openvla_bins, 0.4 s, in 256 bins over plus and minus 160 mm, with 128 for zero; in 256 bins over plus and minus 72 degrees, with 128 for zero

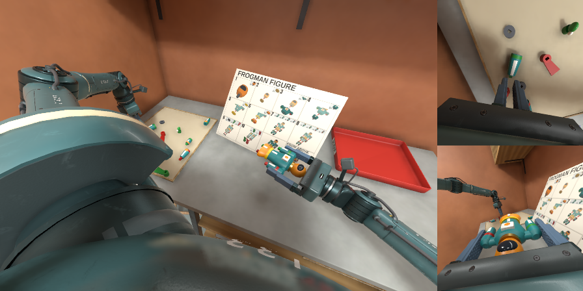R 180 42 491, -76 -49 43, 65 -53 54, 102. L -361 -100 775, 10 67 74, 61 55 -57, 13. Base. Head 47 44. Camera 526, 0 -72 -69

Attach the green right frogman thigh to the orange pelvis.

128 128 128 128 128 128 212 128 138 137 128 130 129 48 128 128 128 128 128
